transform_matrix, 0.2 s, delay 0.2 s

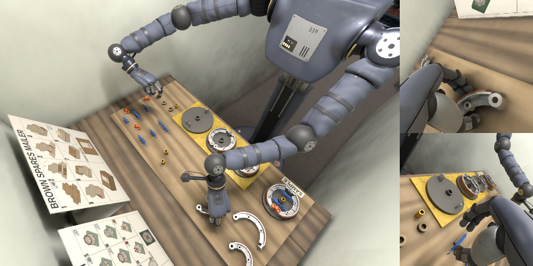R 523 -370 144, 1 24 -97, -44 87 21, 31, tips 15 24 124, 24 70 125, 7 70 126, -10 41 66, -21 39 59. L 650 170 28, 0 0 -100, -52 -85 0, 36, tips 15 -21 124, 23 -72 125, 6 -72 125, -10 -40 66, -21 -40 59. Base. Camera 806 240 800, -39 -40 -83, -75 66 3
right matrix: -0.896 -0.443 0.011 0.523 -0.428 0.872 0.239 -0.370 -0.116 0.209 -0.971 0.144; gripper: 0.031; thumb: 0.015 0.024 0.124; index: 0.024 0.070 0.125; middle: 0.007 0.070 0.126; ring: -0.010 0.041 0.066; little: -0.021 0.039 0.059
left matrix: 0.852 -0.524 0.002 0.650 -0.524 -0.852 -0.005 0.170 0.004 0.003 -1.000 0.028; gripper: 0.036; thumb: 0.015 -0.021 0.124; index: 0.023 -0.072 0.125; middle: 0.006 -0.072 0.125; ring: -0.010 -0.040 0.066; little: -0.021 -0.040 0.059
base: 0.000 0.000 0.000

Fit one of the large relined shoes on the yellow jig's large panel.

right thumb: 0.015 0.023 0.124; index: 0.023 0.069 0.125
left matrix: 0.852 -0.524 0.003 0.650 -0.524 -0.852 -0.005 0.170 0.005 0.003 -1.000 0.028; gripper: 0.025; thumb: 0.015 -0.026 0.124; index: 0.023 -0.067 0.125; middle: 0.006 -0.067 0.125; little: -0.021 -0.040 0.058
